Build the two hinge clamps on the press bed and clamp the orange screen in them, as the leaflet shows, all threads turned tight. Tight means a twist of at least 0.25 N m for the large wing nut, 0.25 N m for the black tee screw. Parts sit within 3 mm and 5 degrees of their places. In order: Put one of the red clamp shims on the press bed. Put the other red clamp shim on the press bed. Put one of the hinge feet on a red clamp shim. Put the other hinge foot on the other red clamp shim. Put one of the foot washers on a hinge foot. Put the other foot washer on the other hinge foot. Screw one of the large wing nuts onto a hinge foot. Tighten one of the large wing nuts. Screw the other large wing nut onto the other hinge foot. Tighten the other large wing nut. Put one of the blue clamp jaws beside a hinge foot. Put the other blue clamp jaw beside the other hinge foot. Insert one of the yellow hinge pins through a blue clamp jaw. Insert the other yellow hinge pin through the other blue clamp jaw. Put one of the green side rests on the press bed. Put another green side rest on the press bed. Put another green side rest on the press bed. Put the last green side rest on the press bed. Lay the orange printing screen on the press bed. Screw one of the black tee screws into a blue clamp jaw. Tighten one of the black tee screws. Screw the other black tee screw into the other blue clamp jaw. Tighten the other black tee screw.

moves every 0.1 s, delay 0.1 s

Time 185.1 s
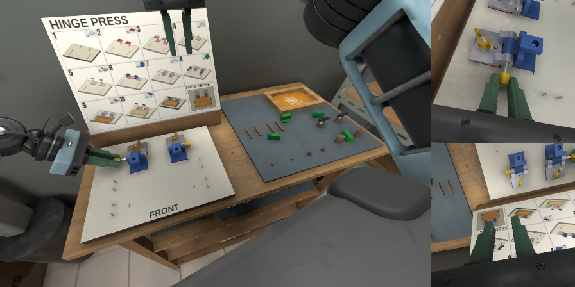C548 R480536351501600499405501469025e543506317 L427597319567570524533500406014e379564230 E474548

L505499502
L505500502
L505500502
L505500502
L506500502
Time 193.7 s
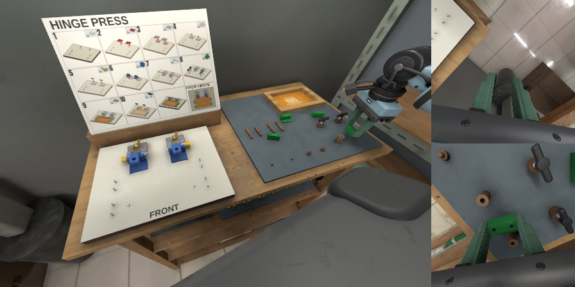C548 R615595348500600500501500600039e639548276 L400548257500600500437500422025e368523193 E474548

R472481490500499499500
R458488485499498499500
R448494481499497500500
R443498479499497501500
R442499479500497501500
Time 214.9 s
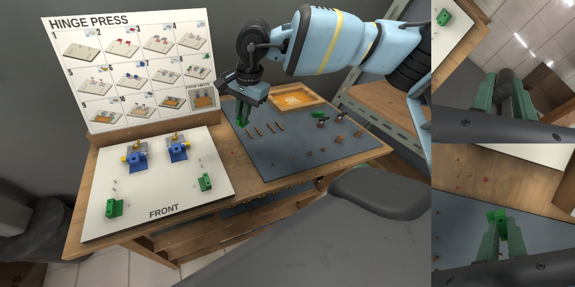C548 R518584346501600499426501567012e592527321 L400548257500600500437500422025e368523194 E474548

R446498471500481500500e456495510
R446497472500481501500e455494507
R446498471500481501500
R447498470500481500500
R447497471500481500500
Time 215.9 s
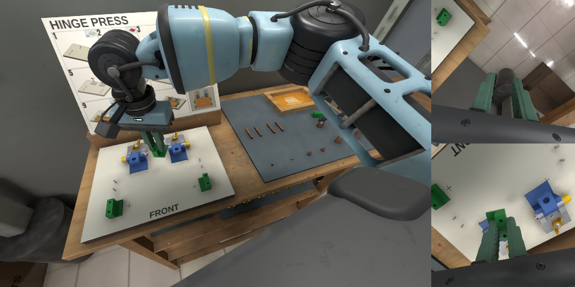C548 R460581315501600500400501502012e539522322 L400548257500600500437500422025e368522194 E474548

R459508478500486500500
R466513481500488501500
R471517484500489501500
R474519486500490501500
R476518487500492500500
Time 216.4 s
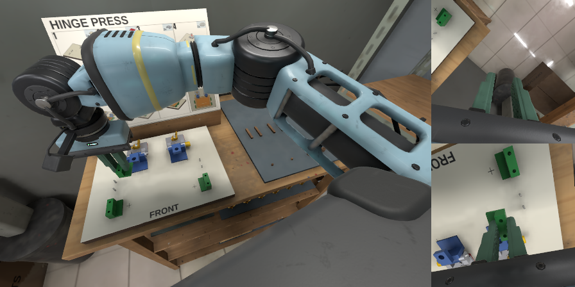C548 R440588304501600500403501478012e517527313 L400548257500600500437500422025e368523194 E474548

R482513490500494500500
R488508494500496500500
R494504498
hold
R500500500
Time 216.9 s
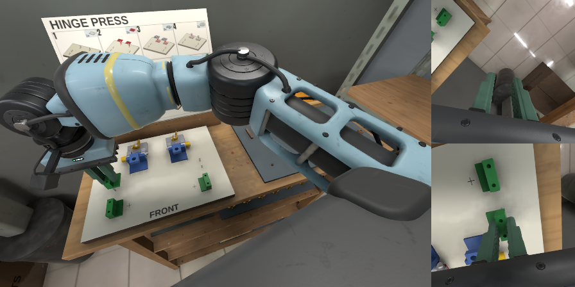C548 R433593301501600499405501470012e509532308 L400548257500600500437500422025e368523193 E474548

hold
hold
R500502500
R500503500
R500504500
R500504500
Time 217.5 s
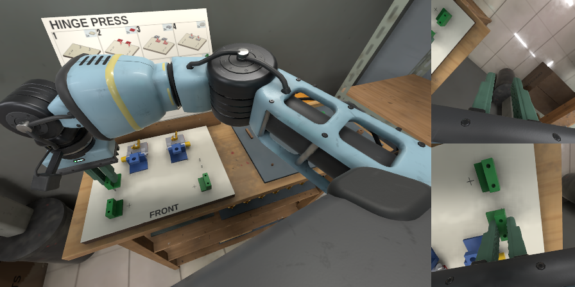C548 R433594301501600499405501470012e509532308 L400548257500600500437500422025e368522193 E474548

R500505499
R500505499
R500506500
R500506500
R500506500
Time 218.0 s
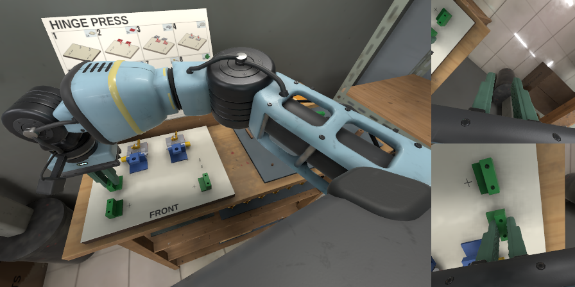C548 R433596300501600499405501470012e508534308 L400548257500600500437500422025e368523193 E474548

R500505500
R500504500501500501500
R500503500
R500502501500500500500
hold
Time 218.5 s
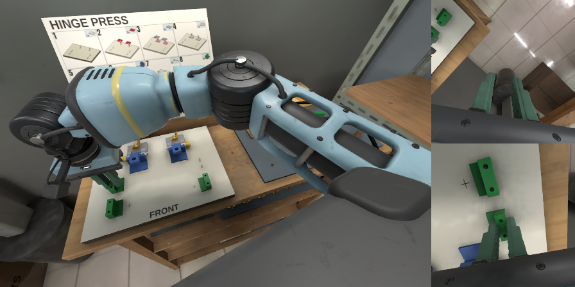C548 R433599300500600500405500470012e509535308 L400548257500600500437500422025e368523193 E474548

hold
hold
R500500500500500500510
hold
hold
hold
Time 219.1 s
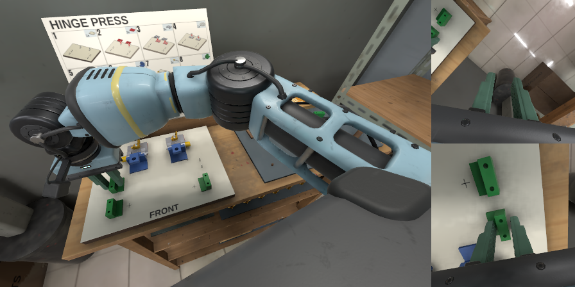C548 R433599300501600500405501470022e509535308 L400548257500600500437500422025e368523193 E474548

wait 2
R500488500
R501478501
R508479504500502500500
R517488508500505500500e518486511
R531488514500510500500e530486520
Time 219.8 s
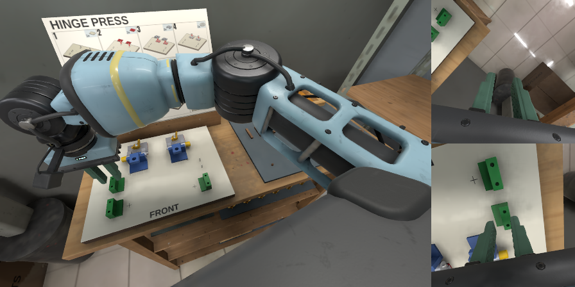C548 R435592302501600500404501472022e510532309 L400548257500600500437500422025e368523194 E474548

R543485520500514500500e542486524
R550486523500516500500e548486524
R554489525500517500500
R556494525499517499500
R557498526499517499500
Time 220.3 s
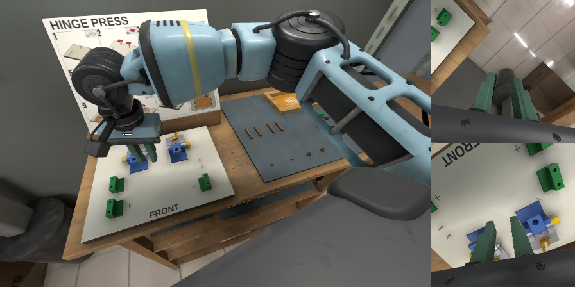C548 R460585313500600501400500498022e532524320 L400548257500600500437500422025e368523193 E474548

R556500526500518499500
R556501526500518500500e557499507
R557501526500518500500e557498502
R557500526500518499503e555501499
R557500525499518499500e553505496
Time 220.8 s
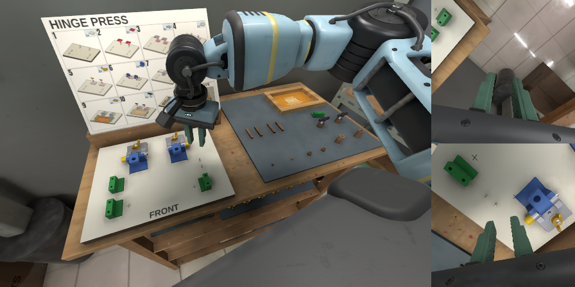C548 R490585326500600500405500531022e563523325 L400547257500600500437500422025e368522193 E474548

R555499526500517500500e551504492
R556503526500517499500e549505489
R556500526500517499500e547505486
R556500526500518500500e545508484
R556501526500518500500e542508482
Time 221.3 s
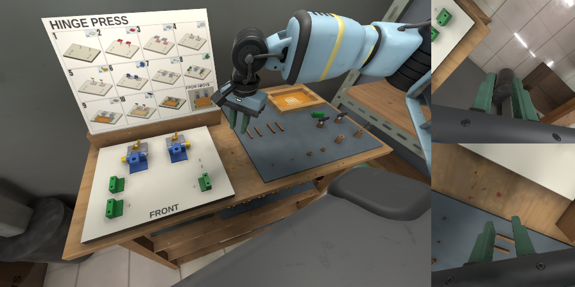C548 R520585340500600500420500560025e591526321 L400548257500600500437500422025e368522193 E474548

R556500526500518500500
R556500526500518499500
R556501526500517499500
R555501525500517500500
R556501525500518500500
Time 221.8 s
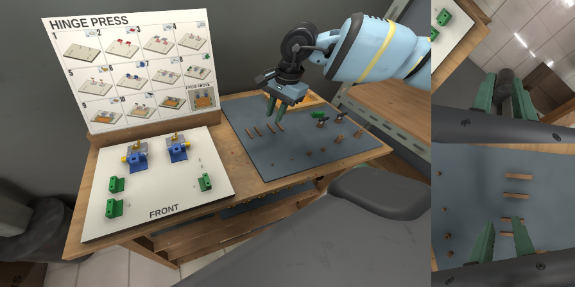C548 R550586354500600499444501583025e611531311 L400548257500600500437500422025e368523193 E474548

R555500526500518499500e517503485
R554501525500517499500
R553501525500516500500
R548504522500515500500
R543507520501514499500
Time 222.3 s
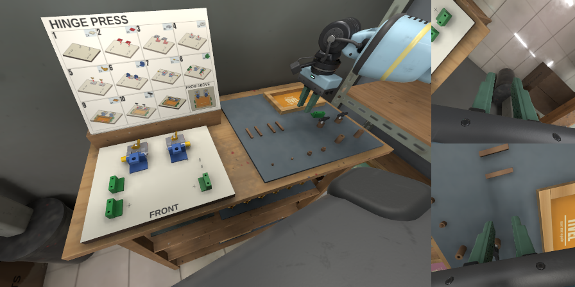C548 R580586367500600499473501596025e621534303 L400547257500600500437500422025e368522193 E474548

R536510517501512499500
R532512516501510499500
R530512514500509499500
R528511513500509500500
R521508510501507500500
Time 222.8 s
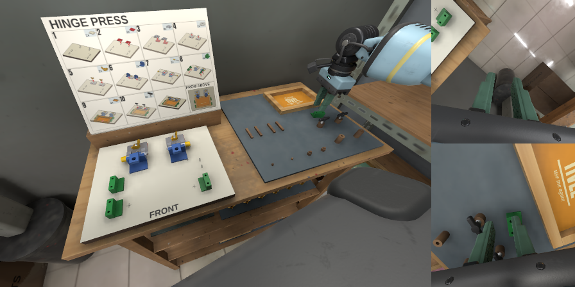C548 R598592375500600499493501600025e621537303 L400547257500600500437500422025e368522193 E474548

R513505507501504500500
R506502503
R502501501
hold
R500500500
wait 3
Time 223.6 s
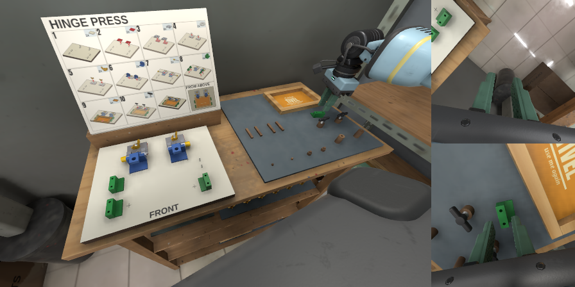C548 R603594378500600500498500600025e621537303 L400547257500600500437500422025e368522193 E474548

R499500500
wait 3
R500504500
R500507500e499499501
R499511500e499499502
R499513500
R500514500499501500500
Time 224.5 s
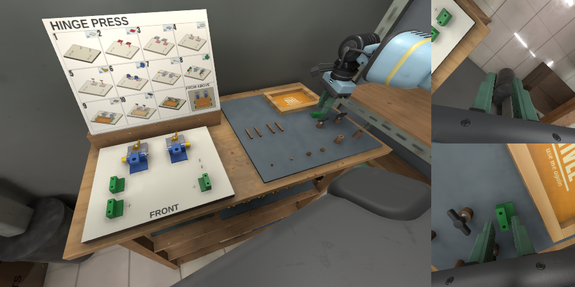C548 R603597378500600500498500600025e621538304 L400548257500600500437500422025e368523194 E474548

R500511500
R500508500500500500500
R500505500
R500502500
hold
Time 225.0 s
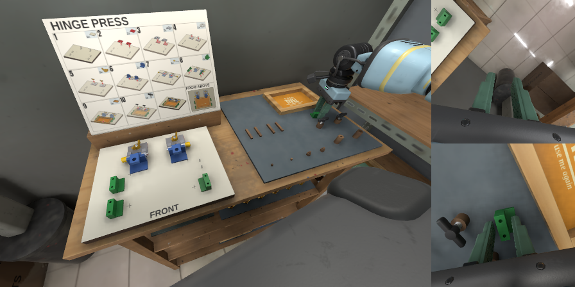C548 R603603378500600499499501600025e620539304 L400548257500600500437500422025e368523193 E474548

hold
R500500500500500500474
hold
hold
hold
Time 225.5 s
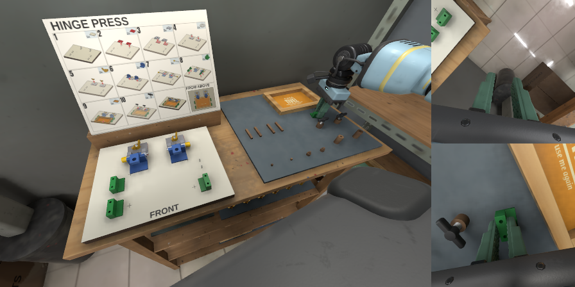C548 R603603378500600499499501600012e620539304 L400548257500600500437500422025e368523193 E474548

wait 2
R500493500
R499486499
R493486496500496500500
R484489491500492500500
R470488484500486500500
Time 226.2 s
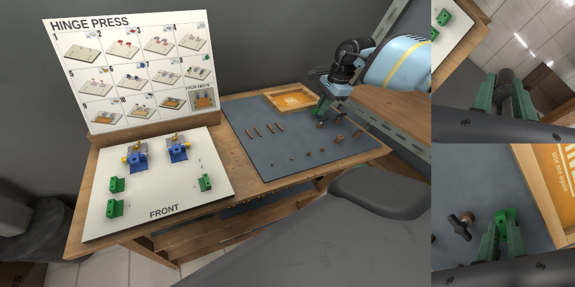C548 R601598377500600499495501600012e621539304 L400548257500600500437500422025e368523194 E474548

R458486478500480500500
R451489474500477500500
R446492472499475500500e498494502 Le500501500
R445495470499474500500e493493506
R444496470499474500500e490493509
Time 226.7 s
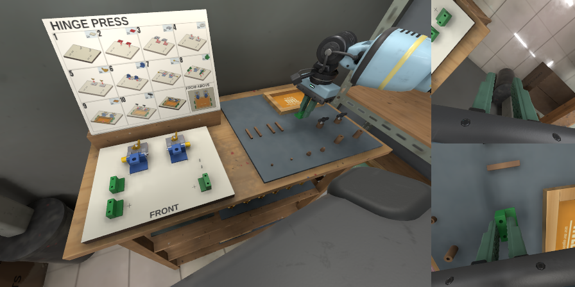C548 R576592364501600500457501590012e622537302 L400548257500600500437500422025e368523193 E474548

R445498470499474500500
R445497471500474501500
R444498471499474501500
R444498471499474500500e474490519
R444498471500474500500e469487520
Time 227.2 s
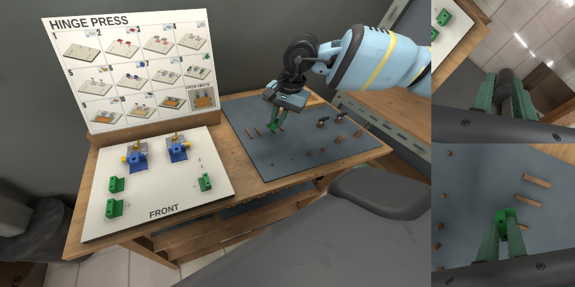C548 R547590348501600499420501560012e614533309 L400548257500600500437500422025e368522194 E474548

R445497471500474500500
R445497470499474501500
R446498471499474501500
R446498472500475500500e456491517
R448499472500476500500e454490514
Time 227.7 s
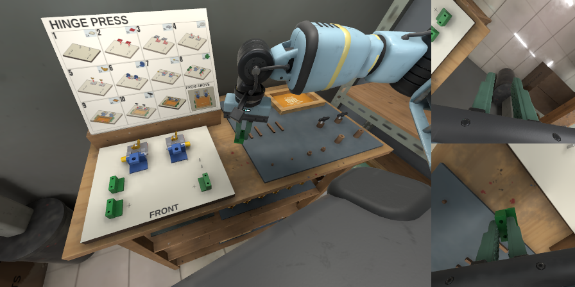C548 R517589333501600500401501515012e594528320 L400548257500600500437500422025e368522193 E474548

R452501474500477501500
R458504478500480501500
R465506482500484501500
R471508485500486500500
R479507489500490500500
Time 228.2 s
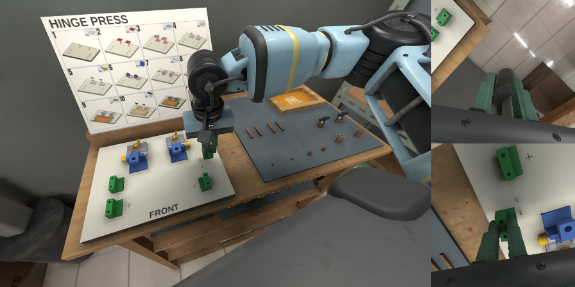C548 R495591321501600500402501478012e572526326 L400547257500600500437500422025e368522193 E474548

R486505493500493500500
R493503496
hold
hold
hold
hold
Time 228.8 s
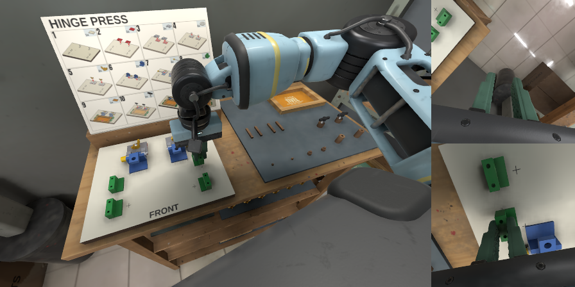C548 R489592318501600500405501469012e564527326 L400547257500600500437500422025e368522194 E474548

hold
R501499500
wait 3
R500501500
R500503500
R500504499
R500504499
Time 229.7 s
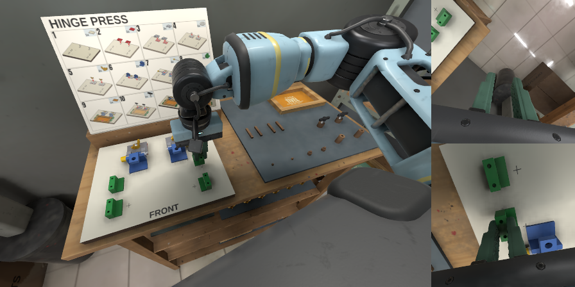C548 R489593318501600500405501469012e564527326 L400547257500600500437500422025e368522193 E474548

R500505500
R500505500e499500500
R500506500e500499500
R499505500
R500506500
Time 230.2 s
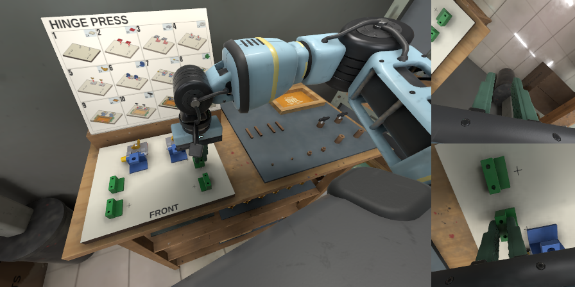C548 R489596318501600500405501469012e564528327 L400548257500600500437500422025e368522193 E474548

R500506500
R500505500
R500504500
hold
hold
